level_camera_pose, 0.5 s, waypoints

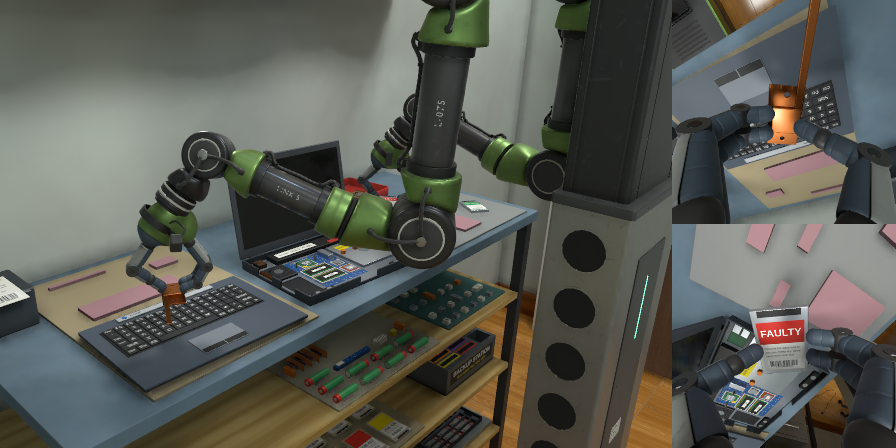R 135 497 1454, 0 100 -1, 99 0 -15, 41, tips 0 -29 129, 12 29 131, -12 29 131. L -258 477 927, 0 100 0, -95 0 -30, 19, tips 0 18 129, 12 -17 131, -12 -17 131. Base. Camera 1441, 1 36 93, 100 -2 0
R534624614500600499599500485041t500500500i500500500m500500500 L435619482500600500405500470019t500500500i500500500m500500500 B500500500

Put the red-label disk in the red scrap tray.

R518632660500600500590500456027t500509497i500493498m500493498 L436619482500600500405500470004t500493497i500505498m500506497
